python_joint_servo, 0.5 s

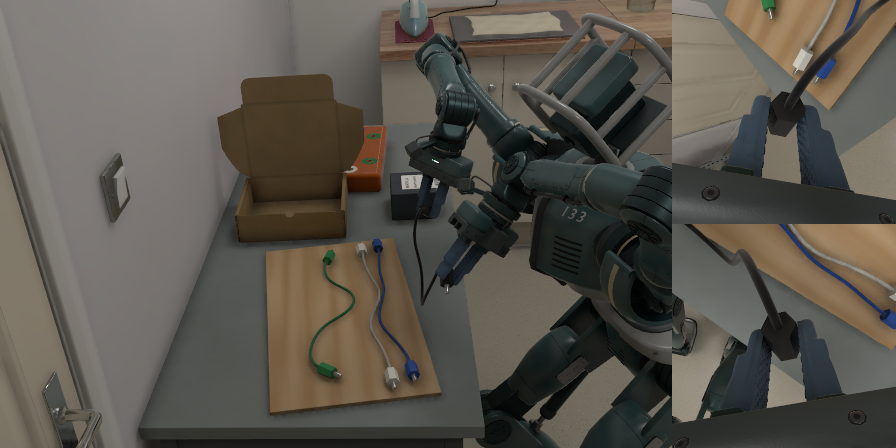R joints 148 41 -106 126 -56 86 43, 319 -135 1007, 26 -4 -97, 55 -81 18, 21. L joints 150 31 -108 133 -83 75 13, 369 92 1003, 65 3 -76, -76 -9 -65, 22. Torso joints 228. Base. Camera 793 1119 1730, -19 -85 -49, -96 26 -7
right.servo_j([2.580, 0.710, -1.845, 2.191, -0.985, 1.497, 0.751])
right.gripper.move(0.021)
left.servo_j([2.617, 0.547, -1.893, 2.315, -1.442, 1.304, 0.222])
left.gripper.move(0.022)
torso.move(0.228)
base.move(0.000, 0.000, 0.000)

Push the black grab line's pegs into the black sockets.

right.servo_j([2.578, 0.707, -1.844, 2.185, -0.983, 1.498, 0.747])
right.gripper.move(0.001)
left.servo_j([2.617, 0.549, -1.894, 2.313, -1.438, 1.298, 0.220])
left.gripper.move(0.000)
